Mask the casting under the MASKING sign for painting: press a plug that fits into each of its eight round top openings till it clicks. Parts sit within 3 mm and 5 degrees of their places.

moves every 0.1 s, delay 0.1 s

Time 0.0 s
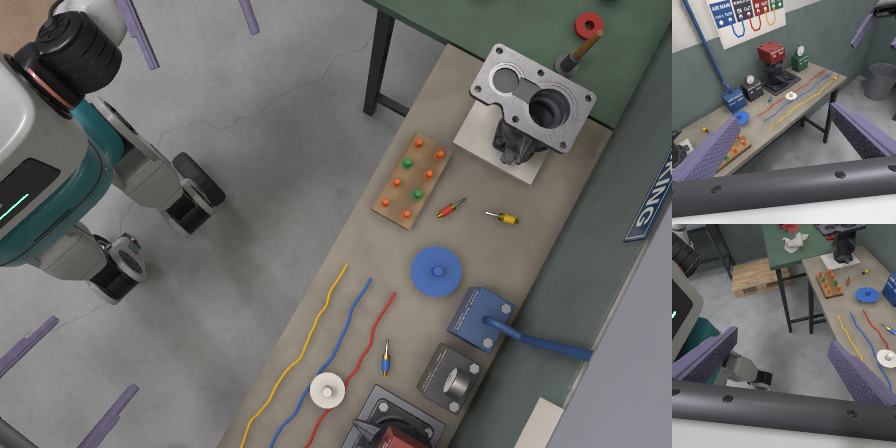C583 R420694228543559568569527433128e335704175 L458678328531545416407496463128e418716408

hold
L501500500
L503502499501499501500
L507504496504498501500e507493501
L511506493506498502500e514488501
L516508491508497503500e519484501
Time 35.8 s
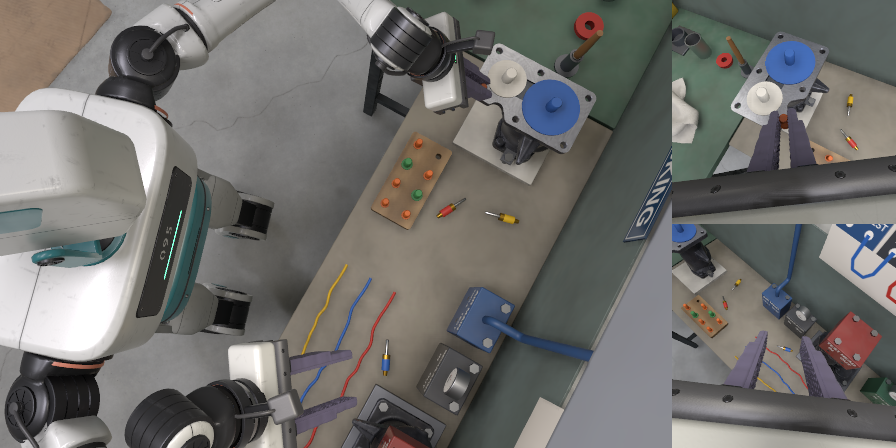C583 R505684222560580506510500401046e451666154 L563722334560580505509500400011e487709382

L523510544500495499500
L521516538501495499500
L515515528501496499500
L509511517
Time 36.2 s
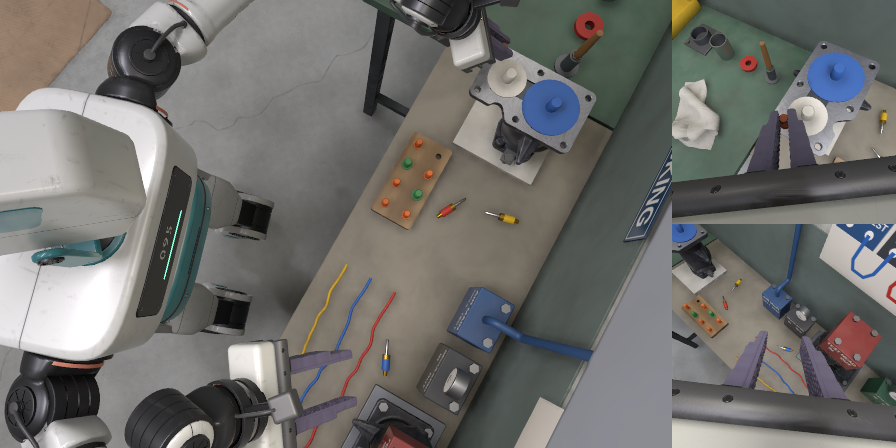C583 R505684222560580506510500401046e451666153 L572726352559580510516500401011e482708387

L504505508500499500500
L501501502
hold
hold
L500502499
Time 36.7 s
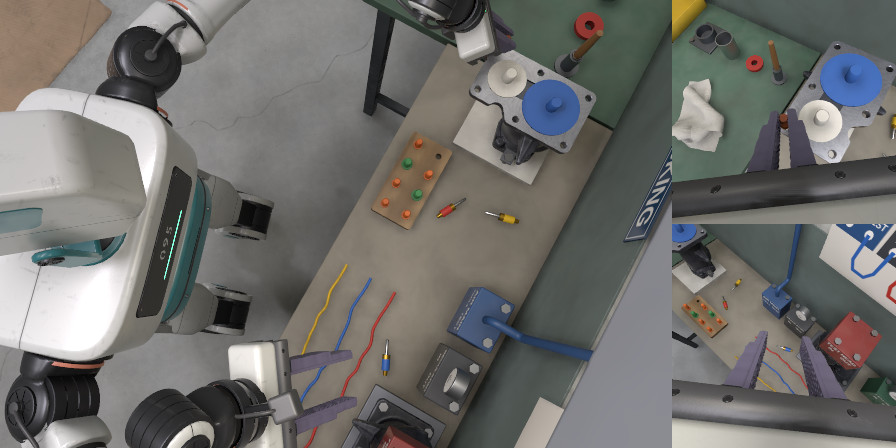C583 R505684222560580506510500401046e451666153 L574728355560580511518500402011e480708388

L500505499
L500507500
L500507500
L500508500
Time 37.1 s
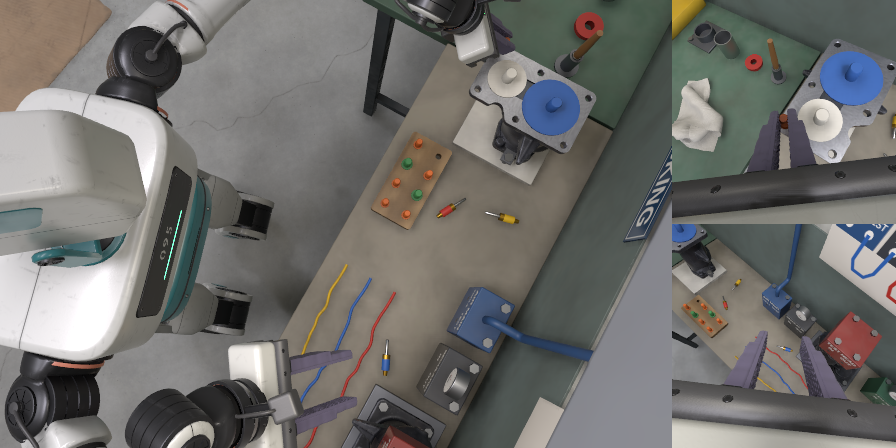C583 R505684222560580506510500401046e451666154 L574730355560580511518500402011e480709389

L500510500500500501500
L500514500
L499517500500500503500
L499520500
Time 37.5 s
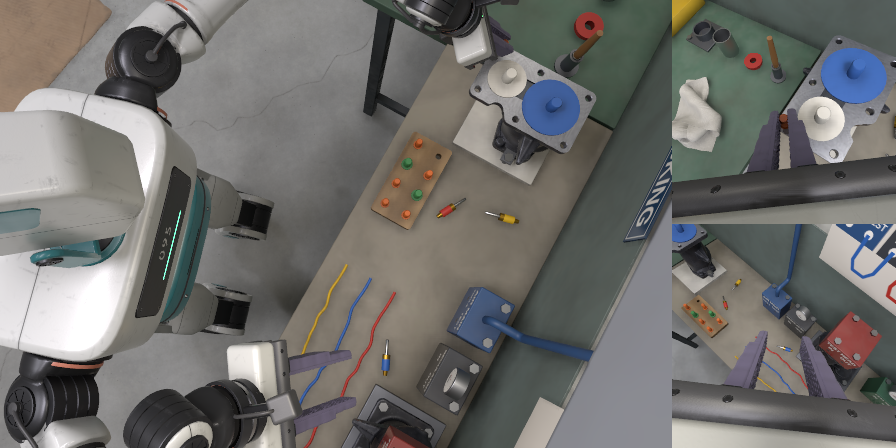C583 R505683222560580506510500401046e451666154 L574732355560579511518500402011e479709389

L499522501500500505500
L499519501
L499518501
L499513500500500504500
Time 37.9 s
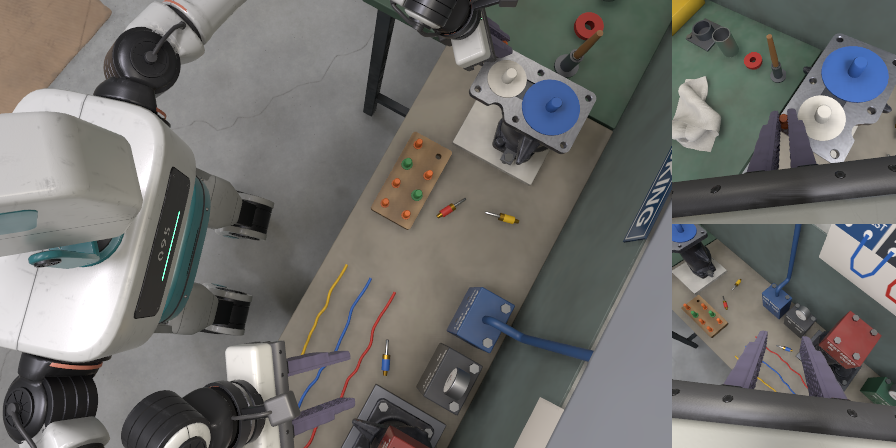C583 R504683222560580506510500401046e451666153 L574733355560579511518500402011e479710389

L500508500500500502500
L500503500
L500499500500500501500
L500498500500500500500
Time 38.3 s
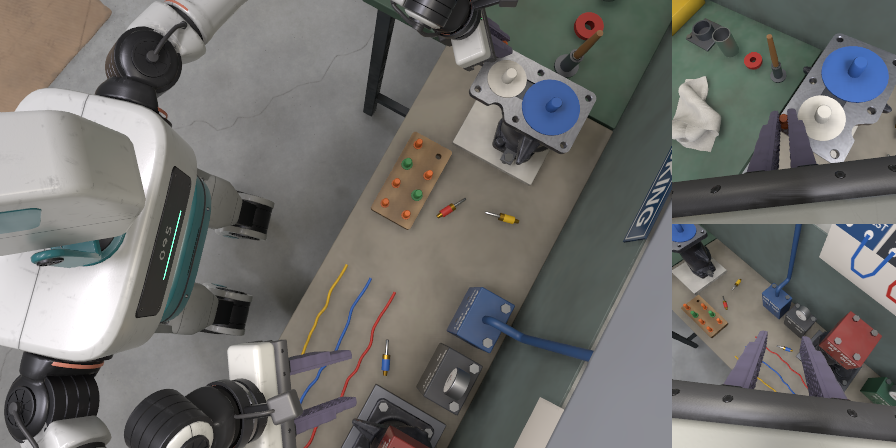C583 R505684222560580506510500401046e451666154 L574733355560579511518500402011e479710389

hold
hold
L500499500500500500517
L500500500
hold
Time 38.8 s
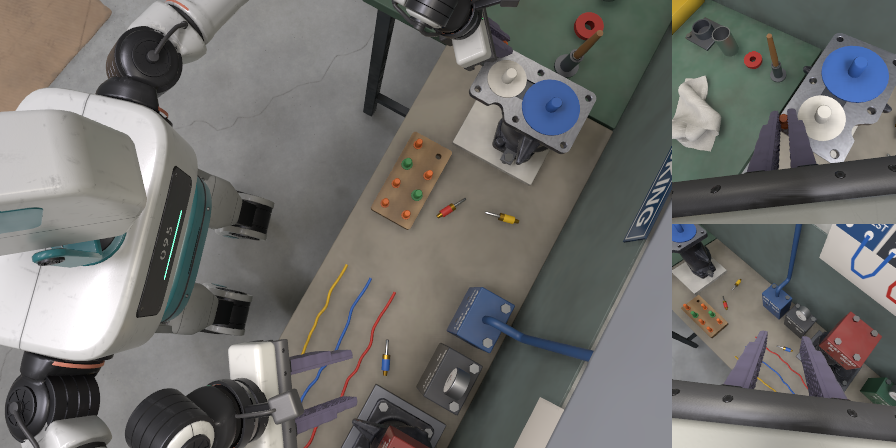C583 R505683222560580506510500401046e451666154 L574733355560580511518500402011e479710389

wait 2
L500500500
L500499500
L500497500
L500492500
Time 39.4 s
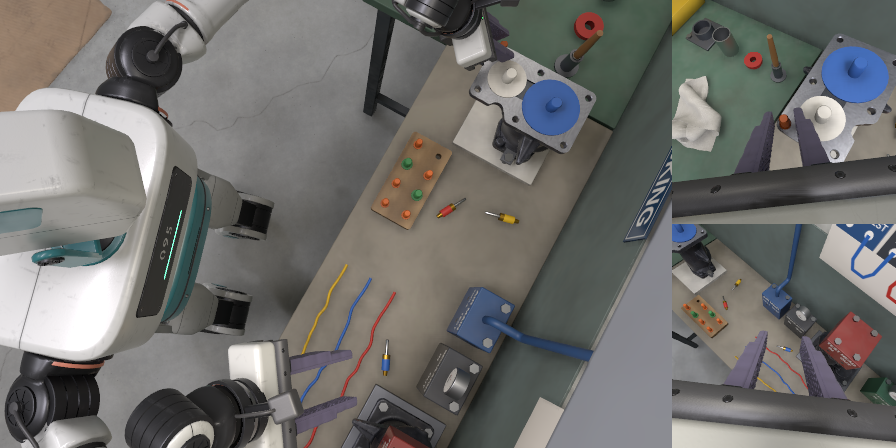C583 R505684222560580506510500401046e451666154 L574733355560579511518500402028e479710389

L499486499
L497482497500501500500
L493481492
L483487482500503499500
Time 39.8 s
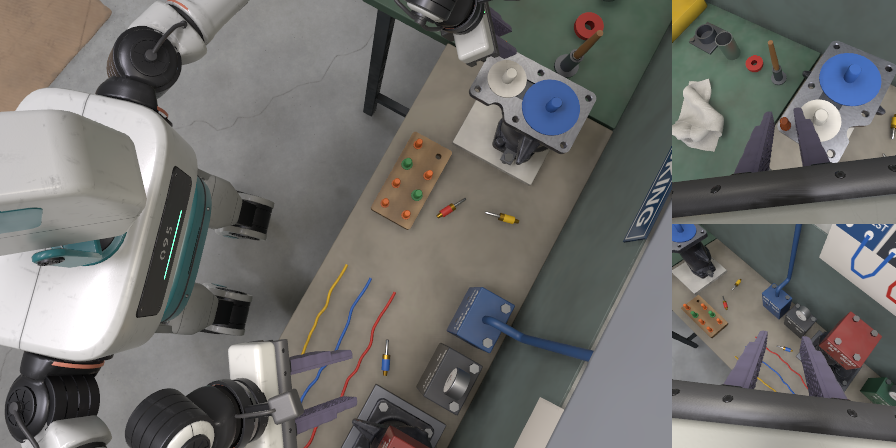C583 R505684222560580506510500401046e451666154 L574727354560579511517500402028e481708388

L473495472500504499500
L468505467500504500500
L467513465500505501500
L468523467500505501500
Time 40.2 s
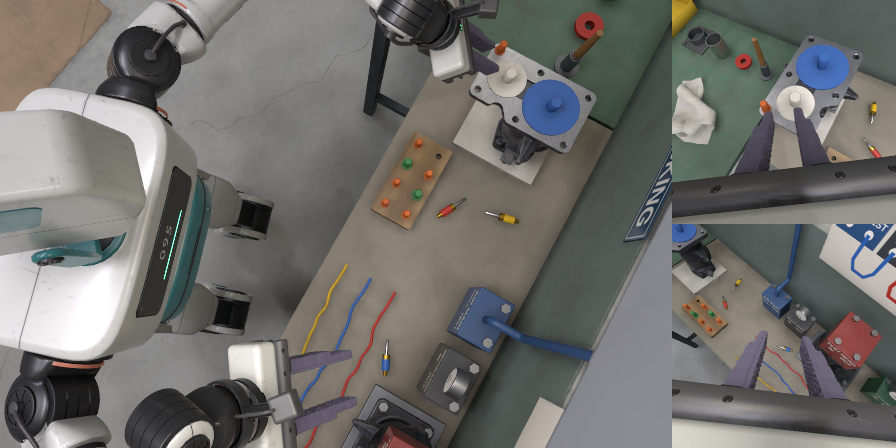C583 R505683222560580506510500401046e451666154 L563724343561579508512500401028e480708389

L470529469499505500500
L474536473499505500500
L479542478500505501500e491509504
L484546483500505501500
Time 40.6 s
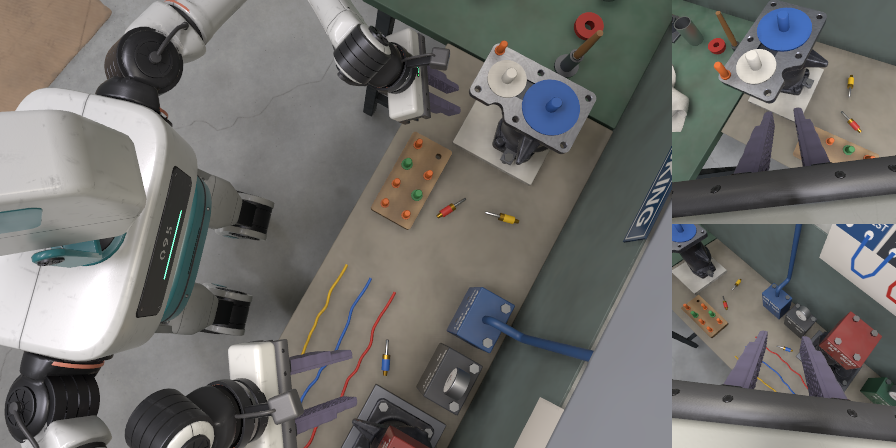C583 R505684222560580506510500401046e451666154 L550737330562579503505500400028e477712390

L487548487500505500500
L491550491500505500500
L495549494500505500500
L498543497
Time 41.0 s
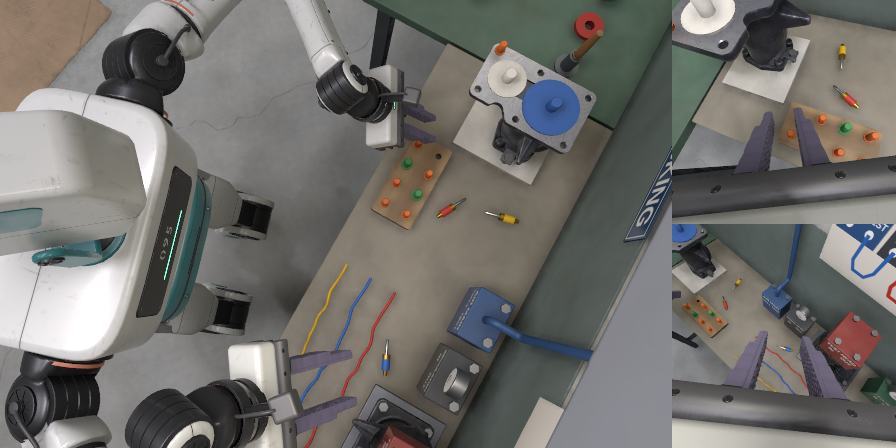C583 R505684222560580506510500401046e451666154 L545758324562579499498500400028e472717392

L499535499499502500500
L499525500
L500517501
L500509500
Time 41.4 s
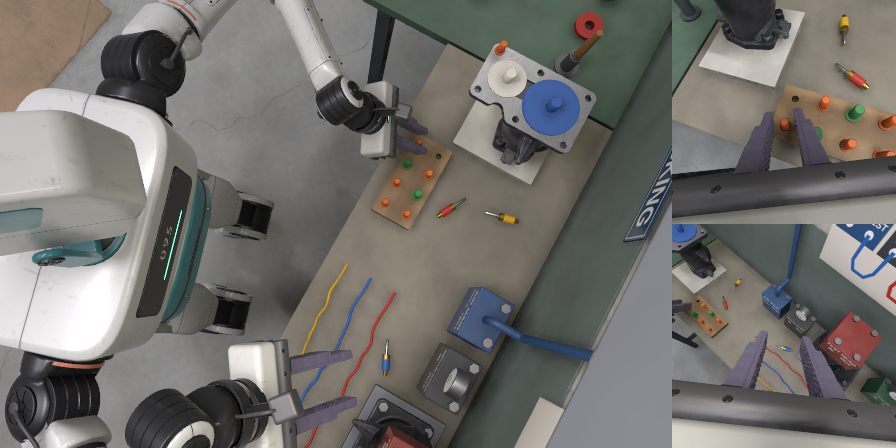C583 R505684222560580506510500401046e451666154 L544773323562579496494500400028e468721392

hold
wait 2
L500500500500500500472
hold
hold
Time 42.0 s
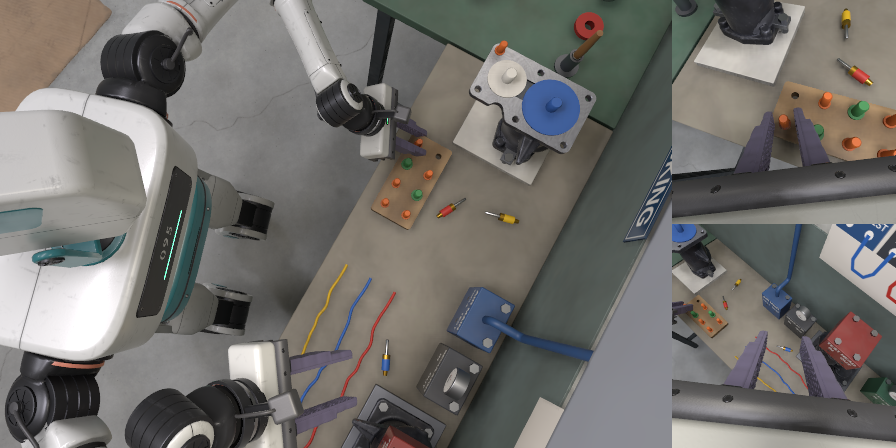C583 R505684222560580506510500401046e451666154 L544776323562579496494500400028e468722392

hold
hold
hold
L500496500
L500489500
